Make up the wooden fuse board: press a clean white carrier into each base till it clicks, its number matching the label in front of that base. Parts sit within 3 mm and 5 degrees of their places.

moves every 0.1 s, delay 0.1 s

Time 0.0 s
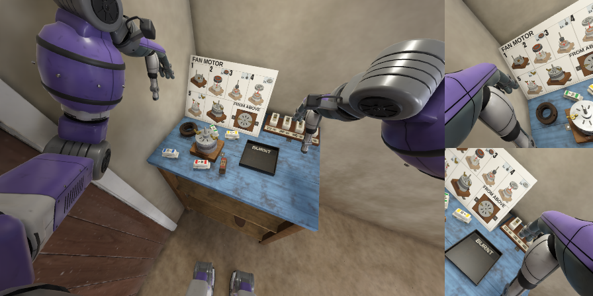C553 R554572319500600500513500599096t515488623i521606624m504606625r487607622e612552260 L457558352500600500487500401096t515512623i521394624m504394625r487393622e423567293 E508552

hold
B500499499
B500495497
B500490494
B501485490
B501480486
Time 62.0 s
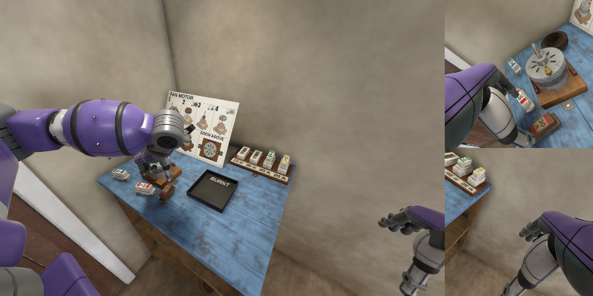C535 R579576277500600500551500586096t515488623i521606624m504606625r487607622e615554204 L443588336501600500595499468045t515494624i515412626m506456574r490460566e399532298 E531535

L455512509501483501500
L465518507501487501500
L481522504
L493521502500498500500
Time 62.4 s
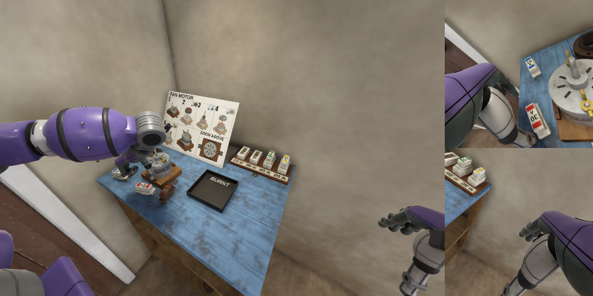C535 R579576277500600500551500586096t515488623i521606624m504606625r487607622e615554204 L428595339500600500599500486045t515494624i515412626m506456574r490460566e394535292 E531535

hold
hold
hold
L500500500
L500504500500501500500
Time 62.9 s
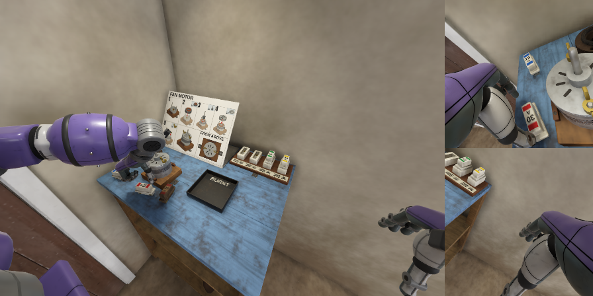C535 R579576277500600500551500586096t515488623i521606624m504606625r487607622e615554204 L428597339500600500599500487045t515494624i515412626m506456574r490460566e394535292 E531535

L499513501500503500500
L499519501500503500500
L499521501
L499516501500501500500
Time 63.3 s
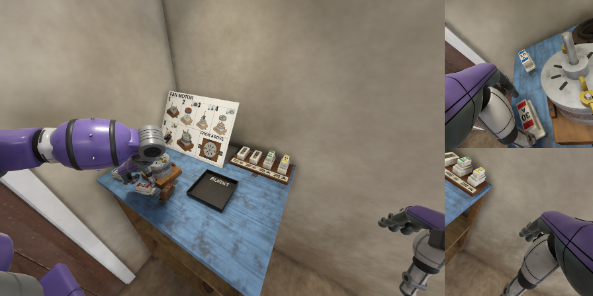C535 R579576277500600500551500586096t515488623i521606624m504606625r487607622e615554204 L428604340500600500599500484045t515494624i515412626m506456574r490460566e395536293 E531535

L500508500
hold
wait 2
Lt500496500i500504500
Lt500490500i500509500
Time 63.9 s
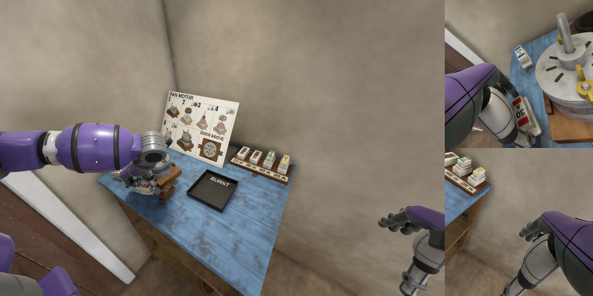C535 R579576277500600500551500586096t515488623i521606624m504606625r487607622e615554204 L428606340500600500599500483045t515494624i515412626m506456574r490460566e395536293 E531535

Lt500489500i500511500
Lt500490500i500511500
Lt500499500i500503500
Lt501489499i502512499m500500498r500500498
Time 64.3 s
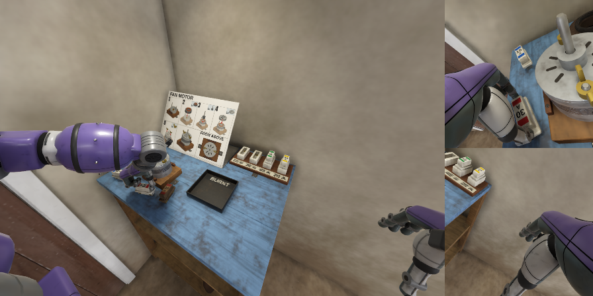C535 R579576277500600500551500586096t515488623i521606624m504606625r487607622e615554204 L428606340500600500599500483034t515487625i514420626m506456574r490460566e395536293 E531535

Lt502479497i503521496m500500497r500500497
Lt502475496i503524495m500500497
L500495500t502473495i503527494m500500497r500500497
L500484500t502473494i502526494m500500497r500500497
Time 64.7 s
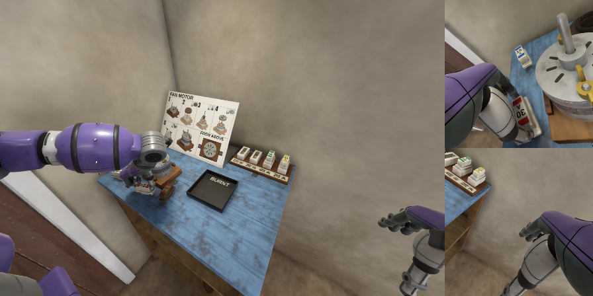C535 R579576277500600500551500586096t515488623i521606624m504606625r487607622e615554204 L428605339500600500599500483033t515487625i516422626m506456571r490460563e395536293 E531535

L502471500500503500500m500500497
L506460499500508500500m500500497r500500497
L515458497500514500500
L528464495500518501500m500500497r500499497
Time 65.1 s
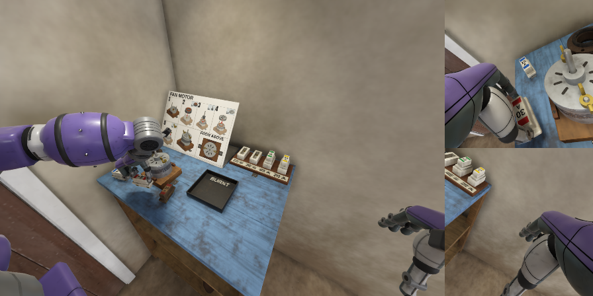C535 R579576277500600500551500586096t515488623i521606624m504606625r487607622e615554204 L431591339500600500596500473032t515486624i515421625m506456567r490460560e393535290 E531535

L540475494500519501500
L548486493500520500500t502474495m500500497r500499498
Re500499500 L550494492499519500500e523486525
L551498492499520500500m500499498r500499499
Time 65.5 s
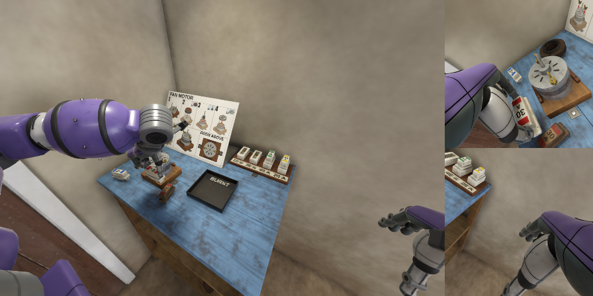C535 R579576277500600500551500586096t515488623i521606624m504606625r487607622e615554204 L449584336500600500585501447032t515486624i515422625m506456564r490459557e400531298 E531535

L550499493500520500500
L550501492500520500500
L551500494500519499500r500499499
L551499497499519499500e537489522
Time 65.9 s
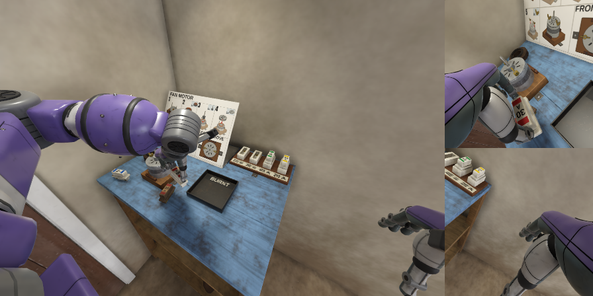C535 R579576277500600500551500586096t515488623i521606624m504606625r487607622e615554204 L470584334499600501566501425033t515486624i515422625m506455563r490458556e413527309 E531535

Re499502500 L551499501499519499500e536488519
L551500505500520500500e537489517
L550501510500520500500e534492514
L548498516500520499500
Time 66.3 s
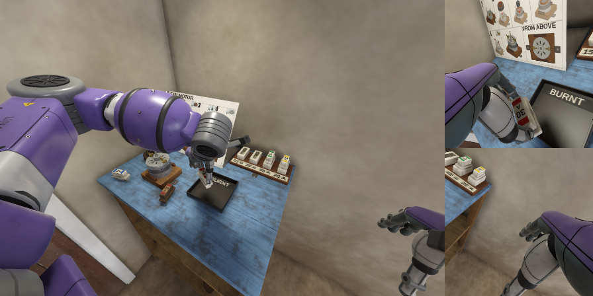C535 R579576277500600500551500586096t515488623i521606624m504606625r487607622e615555204 L491584336499600500543501410033t515486624i515422625m506455563r490457556e428522317 E531535

L545498522500520499500
L542499527501520499500
L539500532501519499500e520499505
L536500536500519499500e516500504
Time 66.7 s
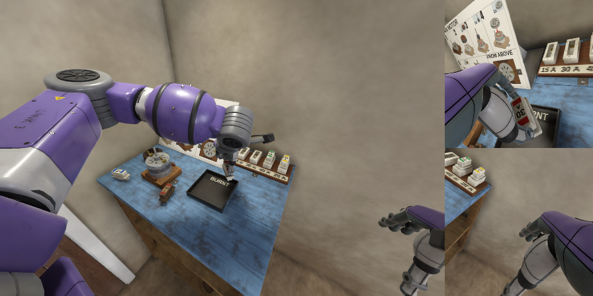C535 R579576277500600500551500586096t515488623i521606624m504606625r487607622e615555204 L509584346499600500516500401033t515486624i515422625m506455563r490457556e439522320 E531535

L533499538500519499500e514500503
L531499541501520499500e514503503
L529499542501520499500e515504503
L528499543501520499500e518505504
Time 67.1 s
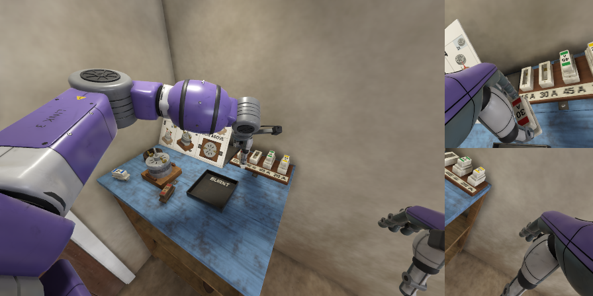C535 R579576277500600500551500586096t515488623i521606624m504606625r487607622e615555204 L522584362499600500488500401033t515486624i515422625m506455563r490457556e446522322 E531535

L529499544501520499500e523508503
L528501543501519499500e527511503
L527505541501519499500e530514502
L524511538501517499500e534517501
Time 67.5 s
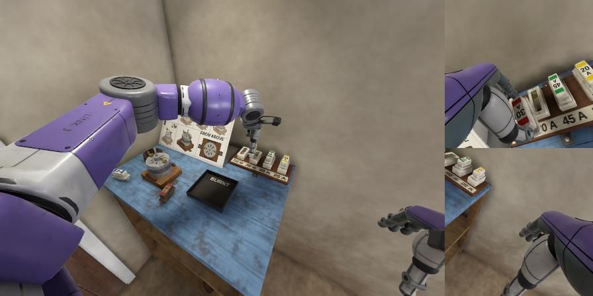C535 R579576277500600500551500586096t515488623i521606624m504606625r487607622e615555204 L535585380499600500460500408033t515486624i515422625m506455563r490457556e458527323 E531535

L518518530501512499500e531520500
L509521517501506499500t500473495e518516499
L502519507
L499510502
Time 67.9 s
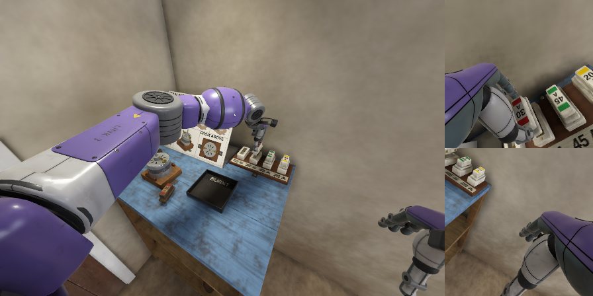C535 R579576277500600500551500586096t515488623i521606624m504606625r487607622e615555204 L540592388500600500450500414033t514486624i515422625m506455563r490457556e467533323 E531535

L499503501
hold
Lt503473495
hold
hold
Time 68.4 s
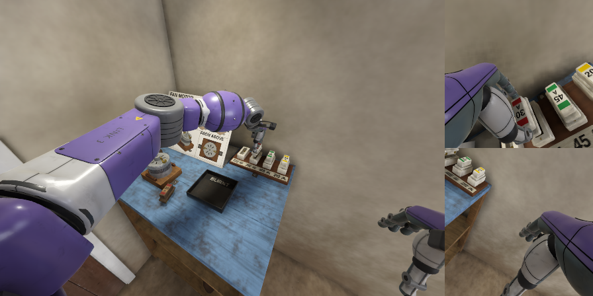C535 R579576277500600500551500586096t515488623i521606624m504606625r487607622e615555204 L540593388500600501450501413033t514486624i515422625m506455563r490457556e467533323 E531535

L500501501499499500500
L499503502498498499500
L500505502
L499505501499500499500
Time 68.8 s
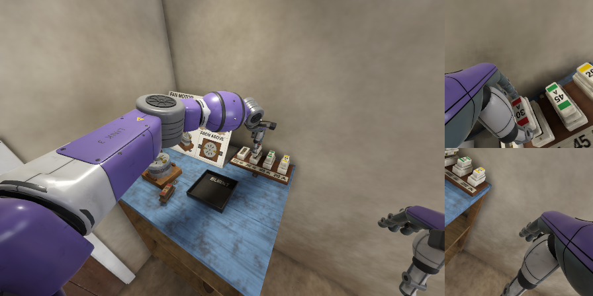C535 R579576277500600500551500586096t515488623i521606624m504606625r487607622e615555204 L539594388501600499452500413033t514486624i515422625m506455563r490457556e468534323 E531535

L500505500
L500505500
L500506500
L500507500
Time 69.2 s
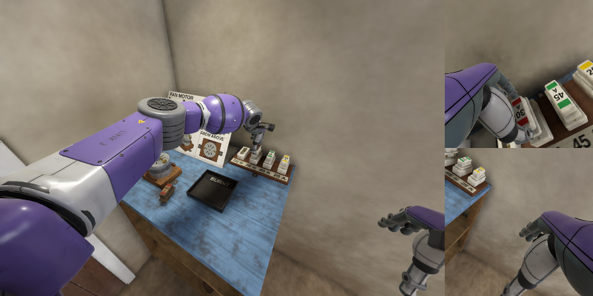C535 R579576277500600500551500586096t515488623i521606624m504606625r487607622e615555204 L540596388502600498451499413033t514486624i515422625m506455563r490457556e468536323 E531535

L499507500
L500508500
L500509500
L500509500
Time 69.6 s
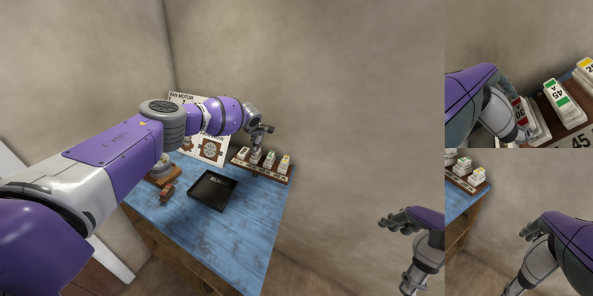C535 R579576277500600500551500586096t515488623i521606624m504606625r487607622e615555204 L540598389502600499451500413033t514487624i515422625m506455563r490457556e468537323 E531535

L499511500
L499513500
L499514500
L500513500
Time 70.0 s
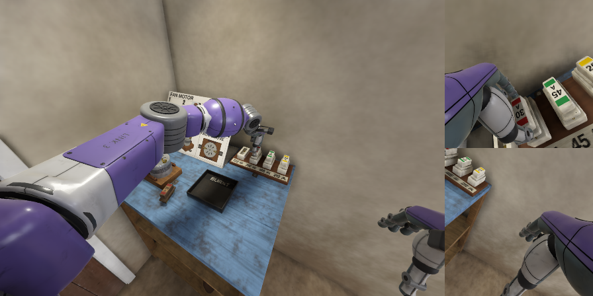C535 R579576277500600500551500586096t515488623i521606624m504606625r487607622e615555204 L540599389502600499451500413033t514487624i515422625m506455563r490457556e469538323 E531535

L499511500
L499509500
L499506500
L499504500
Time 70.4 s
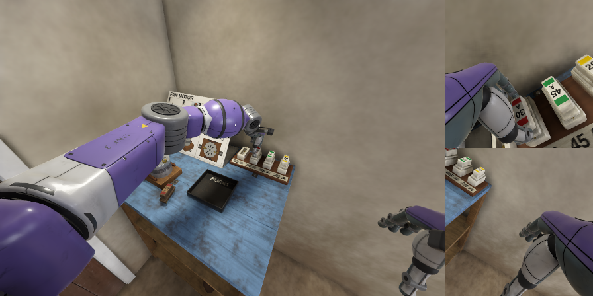C535 R579576277500600500551500586096t515488623i521606624m504606625r487607622e615555204 L540600389502600499451500413033t514487624i515422625m506455563r490457556e469538323 E531535

L499502500
L499499500
L499498500
hold
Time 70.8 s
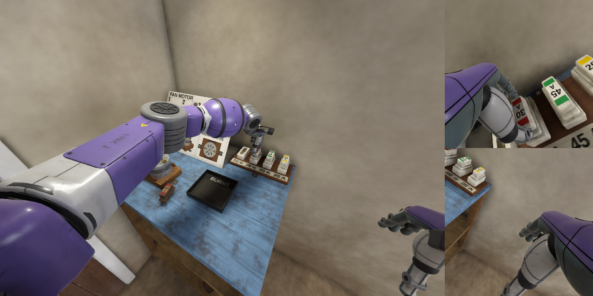C535 R579576277500600500551500586096t515488623i521606624m504606625r487607622e615555204 L540599388501600498451499413033t515486624i515422625m506455563r490457556e468537322 E531535

hold
Lt501485498i501515498
Lt500499500i500501500
Lt500501500i500499500
Lt500502500i500499500
Lt500502500i500499500
Lt500502500i500498500
Lt500506500i500493500m500501504r500501503
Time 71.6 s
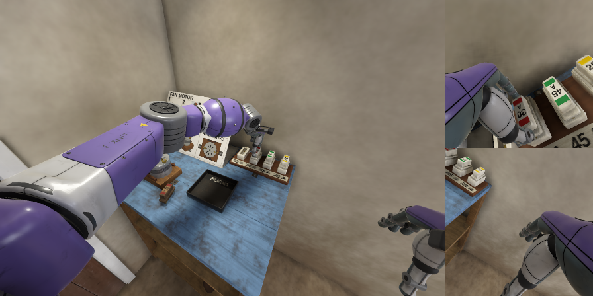C535 R579576277500600500551500586096t515488623i521606624m504606625r487607622e615555204 L540599389502600498451499413038t515489625i515418626m506455563r490457556e468537322 E531535

Lt500505500m500500506r500501505
Lm500500506r500501505
Lt500501500i500499500m500500506r500501506
L500495500m500501505r500501505
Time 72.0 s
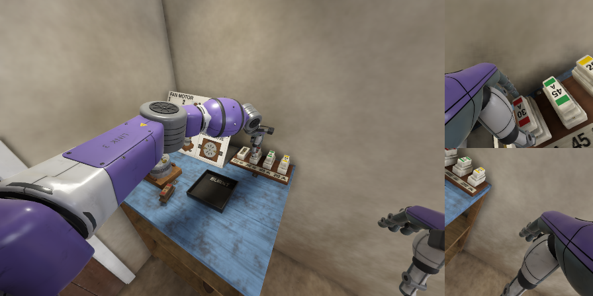C535 R579576277500600500551500586096t515488623i521606624m504606625r487607622e615555204 L539599389502600498451499413045t515494625i515412626m506456570r490459561e468537322 E531535

L500484500m500501504r500501504
L497471498500497500500e493481501
L492461493501491501500m500500501e487472501
L483460485501486502500r500500501e479469501
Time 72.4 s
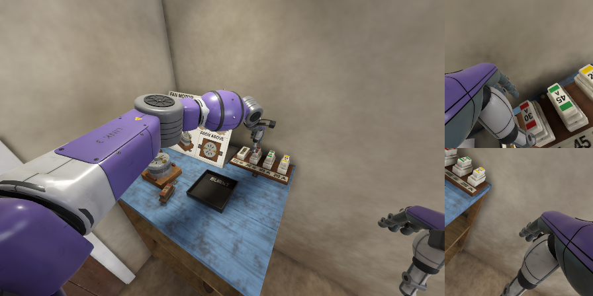C535 R579576277500600500551500586096t515488623i521606624m504606625r487607622e615555204 L538588387501600499456500410045t515494625i515412626m506457574r490460565e465530323 E531535

L471468475501483503500
L461480469500482503500
L455491465500482503500
L454498464500482503500e462489495
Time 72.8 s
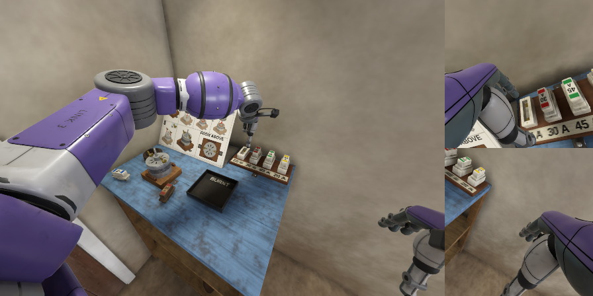C535 R579576277500600500551500586096t515488623i521606624m504606625r487607622e615555204 L524579376498600501479500402045t515494625i515412626m506457574r490459566e450521322 E531535

L454501463500482503500e463491493
L455501464499483503500e468495493
L455501464499483504500e469497492
L455500466499482503500e471497491
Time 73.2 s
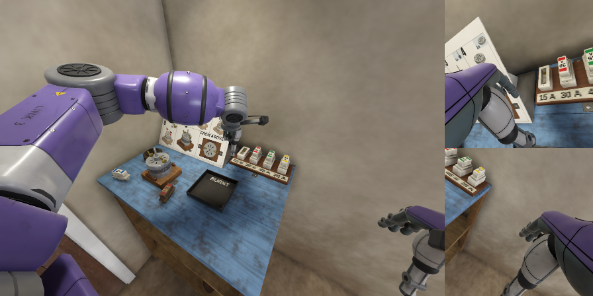C535 R579576277500600500551500586096t515488623i521606624m504606625r487607622e615555204 L505579361495600501504501400045t515494625i515412626m506457574r490459566e435519319 E531535

L453502466498482503500
L452501469498482504500
L450501473498482504500
L448501478498483504500
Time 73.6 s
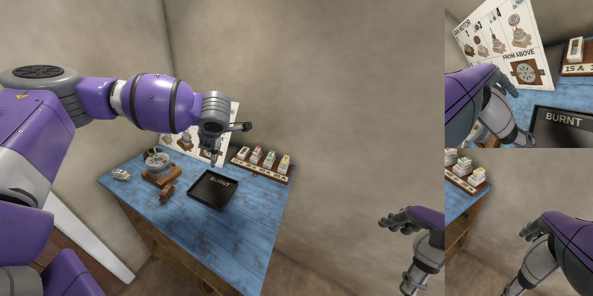C535 R579576277500600500551500586096t515488623i521606624m504606625r487607622e615555204 L486579348491600498529500404045t515494625i515412626m506457574r490459566e423520314 E531535

L444501483498482503500
L443501489498482503500
L443500495498482503500e467510477
L442500501498482503500
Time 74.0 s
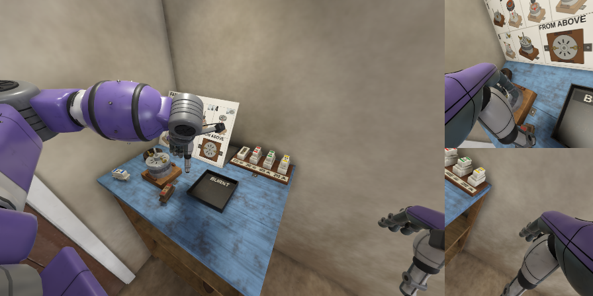C535 R579576277500600500551500586096t515488623i521606624m504606625r487607622e615555204 L462579342489599494552500415045t515494625i515412626m506457574r490459566e407525305 E531535

L443501506498483503500
L442501510498482503500
L443500513498482503500
L445500515498483503500
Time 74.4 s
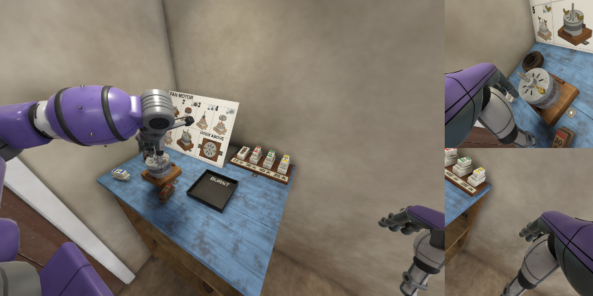C535 R579576277500600500551500586096t515488623i521606624m504606625r487607622e615555204 L439578345489599488572500430045t515494625i515412626m506457574r490459566e397531295 E531535

L445500516498483503500
L443501516498482502500
L445500515498483502500
L445504515498483502500
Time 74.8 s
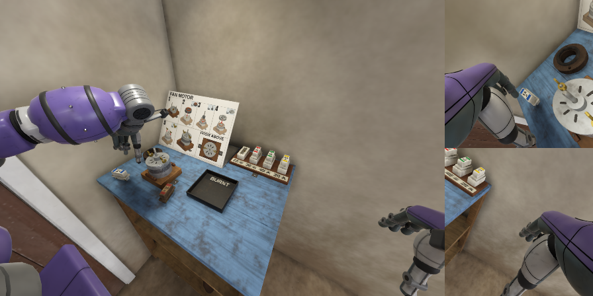C535 R579576277500600500551500586096t515488623i521606624m504606625r487607622e615555204 L415578351490598482587499450045t515494625i515412626m506457574r490459566e393534290 E531535

L447510515498483502500
L453521514498483502500
L465533511498485502500
L480538507499489502500
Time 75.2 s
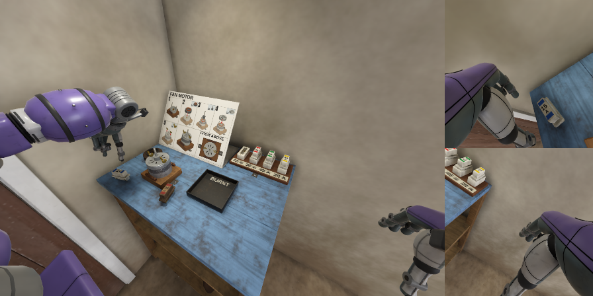C535 R579576277500600500551500586096t515488623i521606624m504606625r487607622e615555204 L396586356494597476596499472045t515494625i515412626m506457574r490459566e394534291 E531535

L491535503500494501500
L498524501
L500511500
hold
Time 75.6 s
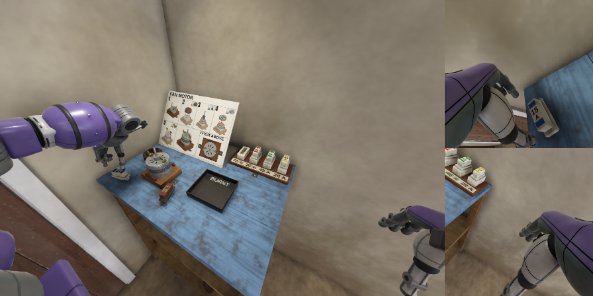C535 R579576277500600500551500586096t515488623i521606624m504606625r487607622e615555204 L394597357494597475597500478045t515494625i515412626m506457574r490459566e396535293 E531535

hold
L501509504500501500500
L500517507
L500522505500501500500
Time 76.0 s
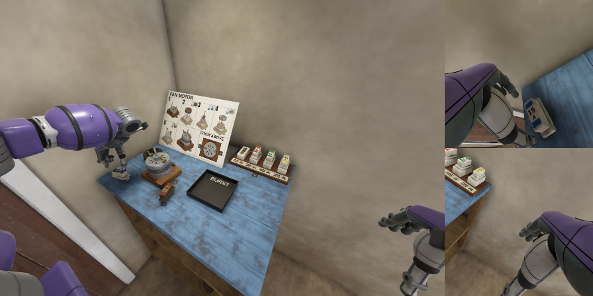C535 R579576277500600500551500586096t515488623i521606624m504606625r487607622e615555204 L394600358494597475597500477045t515494625i515412626m506457574r490459566e397535295 E531535

L500519502
L500512500
hold
hold
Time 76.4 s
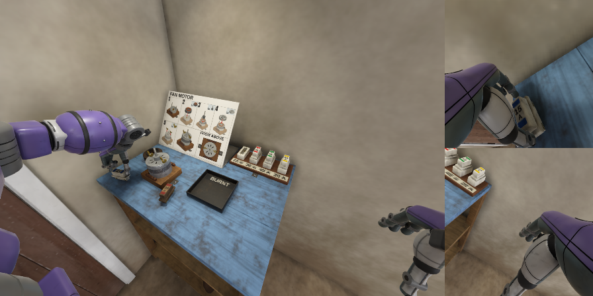C535 R579576277500600500551500586096t515488623i521606624m504606625r487607622e615555204 L394606359494597475597500476045t515494625i515413626m506457574r490459566e398535296 E531535

L500500500
Lt500499500i500502500
Lt500493500i500507500
Lt500490500i500511500
Lt500490500i500511500
Lt500501500
Lt501493499i501508499m500500499r500500499
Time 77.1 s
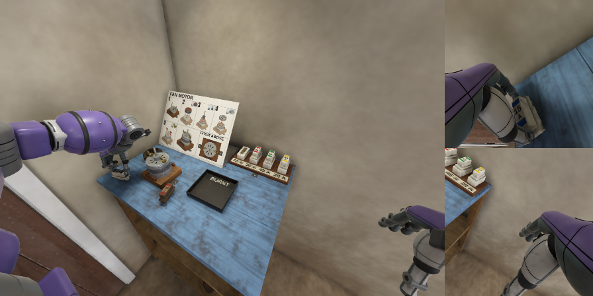C535 R579576277500600500551500586096t515488623i521606624m504606625r487607622e615555204 L394606359494597475597500476035t515488625i515420626m506457574r490459566e398535296 E531535

Lt501483498i502517497m500500497r500500497
Lt502473495i503522495
L500498500m500500497r500500497
L500488500t502472494i503525494m500500497r500500497
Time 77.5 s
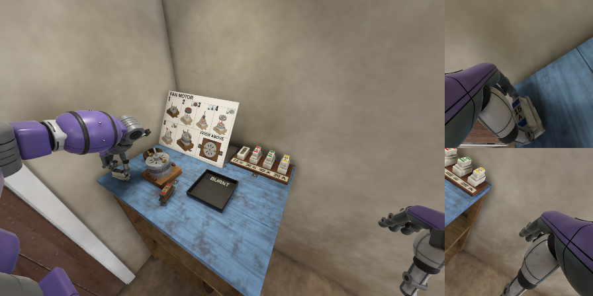C535 R579576277500600500551500586096t515488623i521606624m504606625r487607622e615555204 L394606359494597475597500476033t515488624i515422625m506457571r490459563e398535296 E531535

L500476500500501500500i502526494m500500497
L501462499500505500500t501474495m500500497r500500497
L503452499500509500500m500500497r500500497
L507447500500513500500
